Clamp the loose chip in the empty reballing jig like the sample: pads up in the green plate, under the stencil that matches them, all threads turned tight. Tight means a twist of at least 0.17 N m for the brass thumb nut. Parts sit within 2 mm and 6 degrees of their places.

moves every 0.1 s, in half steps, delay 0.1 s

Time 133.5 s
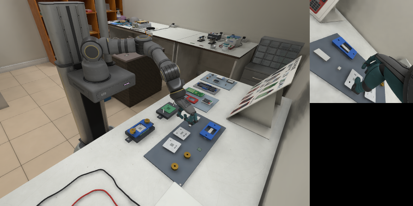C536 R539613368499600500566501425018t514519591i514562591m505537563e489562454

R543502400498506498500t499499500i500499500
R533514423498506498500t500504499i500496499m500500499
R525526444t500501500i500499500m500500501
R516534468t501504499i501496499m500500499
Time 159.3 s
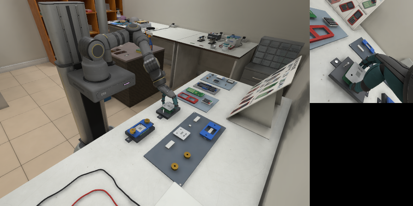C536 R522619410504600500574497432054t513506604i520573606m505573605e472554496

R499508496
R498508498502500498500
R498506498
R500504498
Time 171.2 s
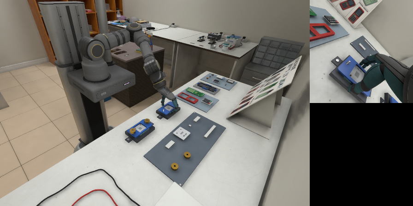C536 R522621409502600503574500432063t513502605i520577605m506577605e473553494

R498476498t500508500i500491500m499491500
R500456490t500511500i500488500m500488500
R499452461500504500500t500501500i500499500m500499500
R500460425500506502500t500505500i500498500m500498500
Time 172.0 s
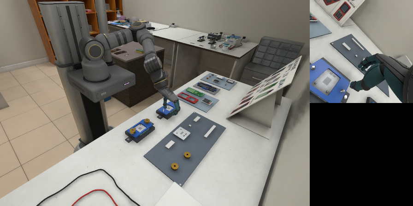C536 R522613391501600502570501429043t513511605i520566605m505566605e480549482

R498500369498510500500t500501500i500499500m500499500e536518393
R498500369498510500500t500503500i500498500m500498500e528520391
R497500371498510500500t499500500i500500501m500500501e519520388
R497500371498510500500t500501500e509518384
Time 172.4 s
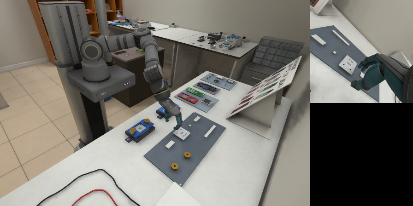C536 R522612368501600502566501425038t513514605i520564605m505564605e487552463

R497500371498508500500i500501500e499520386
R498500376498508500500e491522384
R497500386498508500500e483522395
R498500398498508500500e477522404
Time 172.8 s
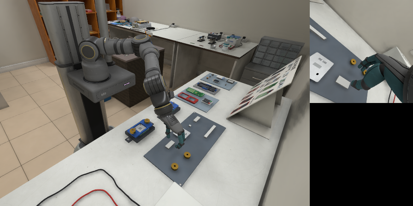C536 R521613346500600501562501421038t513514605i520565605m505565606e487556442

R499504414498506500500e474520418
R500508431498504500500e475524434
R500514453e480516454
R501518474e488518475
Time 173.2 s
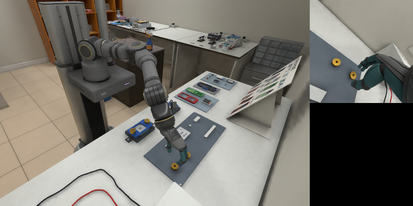C536 R521613331499600501559501419038t513514605i520565605m505565606e483560426

R500514488e494510489
hold
hold
hold
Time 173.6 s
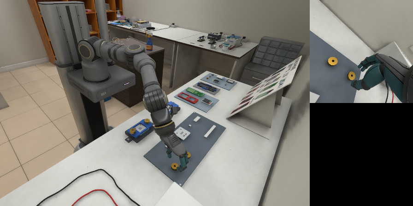C536 R521616329499600500559501419038t513514605i520565605m505565606e481562423

hold
R502514500
R506528501
R506536501
R502534500
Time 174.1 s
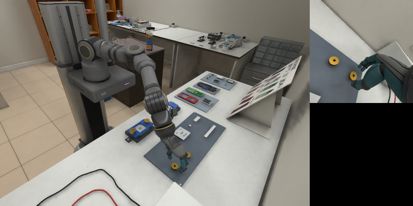C536 R522619329499600500559501419038t513514605i520565605m505565606e481563422

R500528500
R500520500
hold
hold
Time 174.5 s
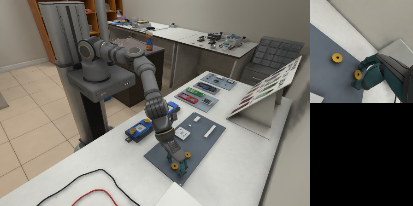C536 R522623329499600500559501419038t513514605i520565605m505565606e481565422

hold
Rt500503500i500497500m500497500
Rt500505500i500495500m500494500
Rt500505500i500495500
R498500498t500505500i500495500m500494500
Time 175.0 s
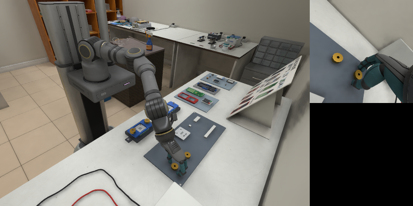C536 R522624329500600500559501419031t513517605i520561605m505561606e481565422

Rt500504500i500495500m500494500
Rt500504500i500495500m500494500
R500500500t500505500i500494500m500494500
Rt500500499i500494500m500499500
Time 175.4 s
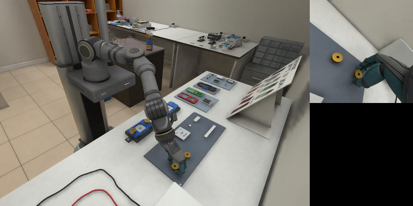C536 R522624329500600500559501419022t513521605i520556605m505555606e481565422

Rt500501500i500498500m500498499
Rt500506498i500499499m500496498
Rt501510498i499498499
hold
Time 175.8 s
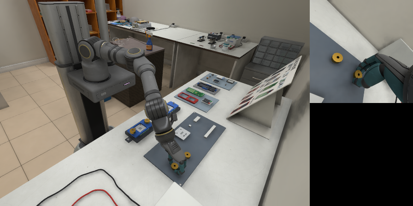C536 R522624329500600500559501419019t513522604i520553605m505553606e481565422

R498498500m500496498
R498494500t500507498
R500488500
R500472500
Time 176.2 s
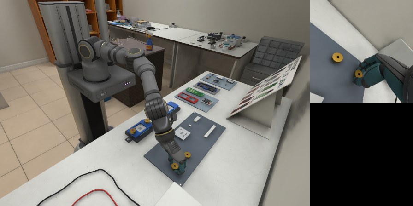C536 R522624329500600500559501419019t513523604i520554606m506554605e481565422

R499458504
R496446520498502500500
R494444542500506500500e524474559
R493458574500508500500
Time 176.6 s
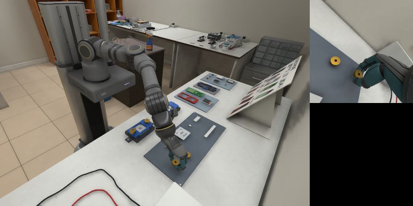C536 R522616331500600500559500419019t513523604i520554606m506553605e483560427

R490478600500510500500t500508499i500496499m500495499
R488494618500510500500t500509498
R487498624502510500500t500510498i499495498m499494498
R485500623502510502500e503488627
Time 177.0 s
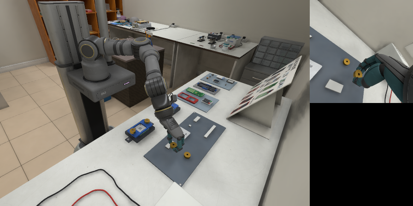C536 R521612345500600499554499416018t513523604i520553605m506553606e488557442

R486500621502510502500i499496499e493496625
R486502621502510502500
R488500622502510500500
R486500619502510500500
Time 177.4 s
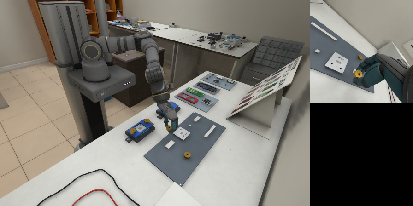C536 R519612367500600500549500413018t513523604i520553605m505553606e487556464

R487500616502510502500e455498612
R489500604500508502500e454506597
R489500592500508502500e452508587
R492500576e457506567
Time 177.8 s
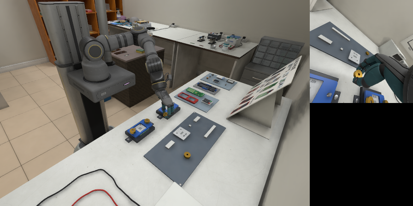C536 R517613388500600500544500410018t513523604i520553605m505553606e480555484

R493502562502504500500e464506550
R496506544
R497508530
hold
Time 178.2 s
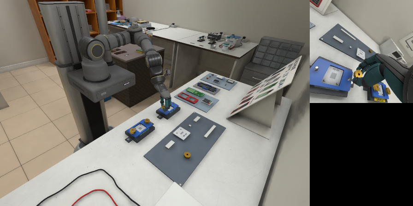C536 R516613400500600500542500409018t513523604i520553605m505553606e473556495

R499504506
hold
hold
hold
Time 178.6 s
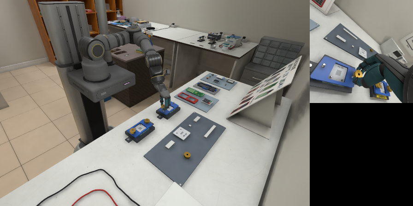C536 R515614402500600500542500409018t513523604i520553605m505553606e472556496

hold
R500500498
R500502498
R500508500
R500512500
R498514498
R498512498
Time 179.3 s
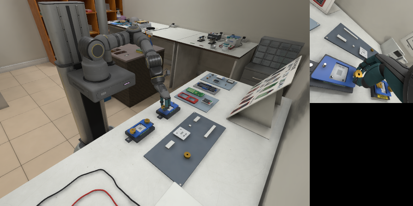C536 R516615402500600500542500409018t513523604i520553605m505553606e472557496

R498500498
hold
hold
hold
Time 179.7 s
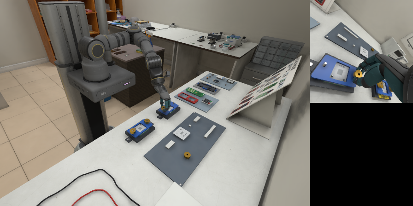C536 R516616402500600500542500409018t513523604i520553605m505553606e472557496

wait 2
R500496498
R498490500
R498482500
R498484498
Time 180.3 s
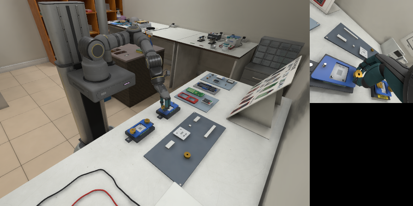C536 R515615402500600500542500409018t513523604i520553605m505553606e472556496

hold
hold
hold
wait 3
R500502500t499510497
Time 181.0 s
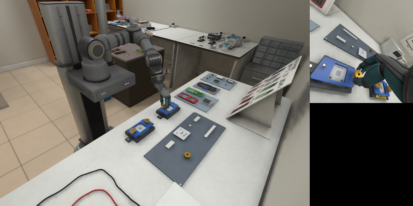C536 R515613402500600500542500409018t513523604i520553605m505553606e472555496

R500504500500502500500
R500508500
R498510498
R498512498
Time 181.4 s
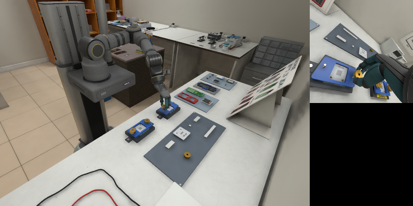C536 R516615402500600500541500409018t512523604i520553605m505553606e472556496

R498514498
R500512498
R498500498
R500498498
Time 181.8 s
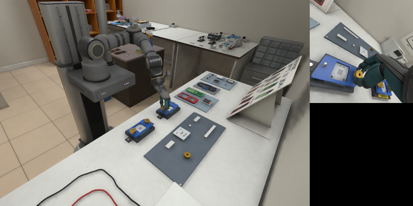C536 R515616402500600500541500409018t511523604i520552605m505553605e472556496

hold
hold
hold
hold
R498498498t501509499m501495499
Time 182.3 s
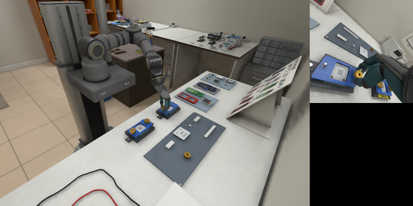C536 R516616402500600500541500409018t511523604i520553605m505553605e472556496

R498490498t501507499i500497499m501496499
R498484498
hold
R500492500
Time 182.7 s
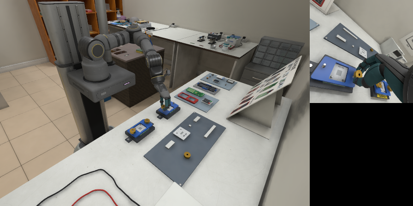C536 R515614402500600500541500409018t512522605i520553605m506554606e472556496

hold
R500498498
hold
hold
Rt502508498
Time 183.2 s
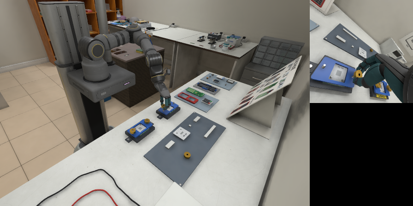C536 R516614402500600500541500409018t512522605i520553605m506554606e472555496

hold
hold
hold
R500504500
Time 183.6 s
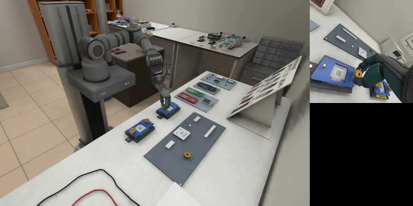C536 R516614402500600500541500409018t513523604i520553605m506554606e472555496

R500508500500498500500
R500512500
R500512498
R498514498
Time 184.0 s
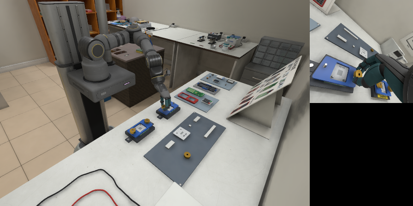C536 R516615402500600500542500409018t513523604i520553605m506554606e472556496

R498512498
R498498498
hold
Rm499495498
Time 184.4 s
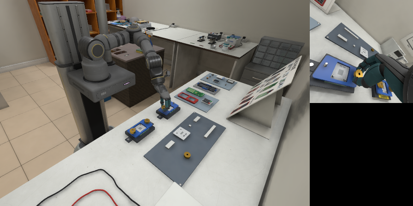C536 R516616402500600500542500409018t514523604i520553605m506553606e472556496

hold
hold
hold
R500492498t500507499m500496499
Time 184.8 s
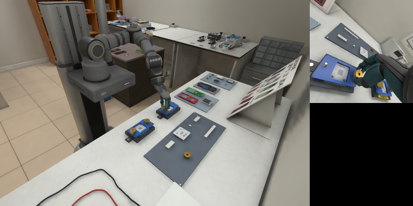C536 R516616402500600500542500409018t514523604i520553605m505553606e472555496

R498484498
hold
R498492498
hold
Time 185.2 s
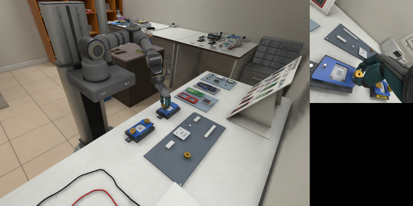C536 R516614402500600500542500409018t514522605i520553605m505553606e472554496

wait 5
R499502494
R497504493
R499508494t499507498i499497499
R499508496
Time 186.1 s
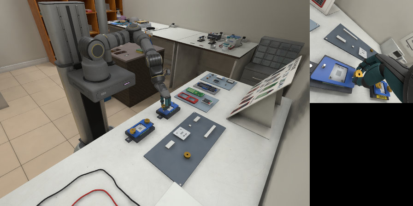C536 R516614402500600500542500409018t514522605i520553605m505553606e472555495

R498508498
R498506498
R498506500
R500506498
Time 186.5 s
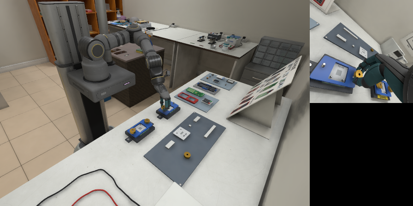C536 R515616401500600500542500409018t513522605i520553605m505553606e473555495

R500506498
R500506498
R498506498
R498506498
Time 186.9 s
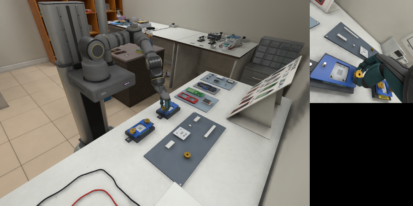C536 R516617402500600500542500409018t513522605i520553605m505553606e473555495

R498506498
R498508498
R498508498
hold
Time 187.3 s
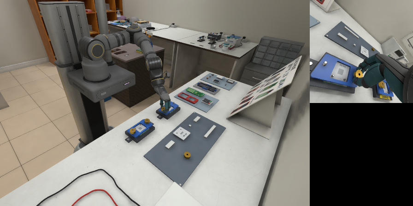C536 R516618402500600500542500409018t513522605i520553605m505553606e473556495

R498498498t500509498m500495498
hold
hold
hold
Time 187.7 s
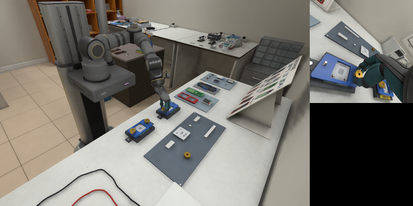C536 R516618402500600500542500409018t513522604i520553605m506553606e473555495

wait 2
R499500496t500505499i500498500m500497499
R501500494t500501500i500499500m500499500
R501500492t500499500i500501500m500501500
R502500488t500499500i500502500m500502500
R505500485498500498500t500499500i500503500m500503500
R508498481t499499500i500503500m500503500
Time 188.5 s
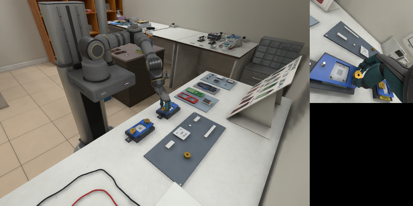C536 R516618400500600500542500409026t514517605i520555605m506555606e474555494

R517498485t499497499i500508500m500509500
R525500488500500500500t499498499i500508500m500509499
R527500487
R522500482t501505499i500503500
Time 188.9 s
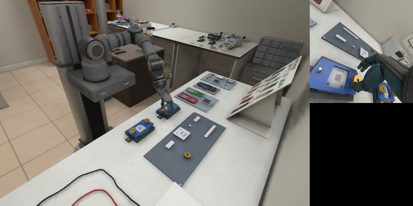C536 R519618399500600500542500409043t512507604i520562605m506563605e475556492

R513500476t501508499
R503500470t500511499
R491500470t498513499
R481498472t495514499
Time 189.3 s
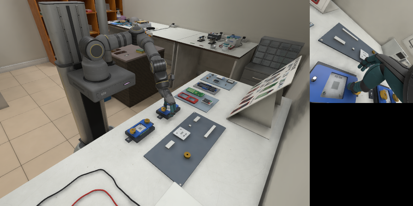C536 R521618395500600500542500409043t520509604i520564605m506565605e478556489

R471498482t492511500e503502494
R465500492t488510500e497502504
R467500504t486503500
R478500518t489497500
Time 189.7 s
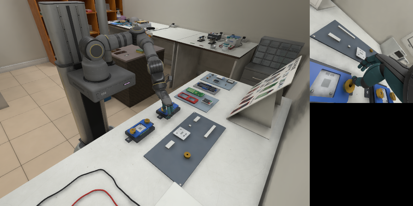C536 R516618393500600500541499409030t513522603i520564605m506565605e478556489

R491500525t496494501
R500500524t500492501
R511500520t503493501
R519500516t505494501
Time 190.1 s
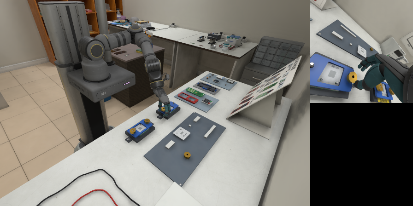C536 R515618397500600499542499409036t507516604i520564605m506565605e475555492

R527500509t506495501
R528500501t508498501
R526500489t508501500
R520500479t507505500
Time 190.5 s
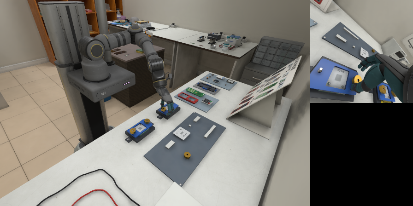C536 R519618399500600499542499409045t511507605i520564605m506565605e475555492

R511500474t505507500
R501498470t502509500
R491498472t499510500
R480500476t496510499e508504487
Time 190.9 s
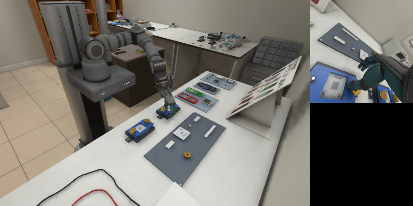C536 R521618395500600500542500409042t521510605i520564605m506565605e478555488

R470500484t495508499e500498500
R465500493t492504500e495496507
R468502506t490498501e489496514
R476502518t489492501
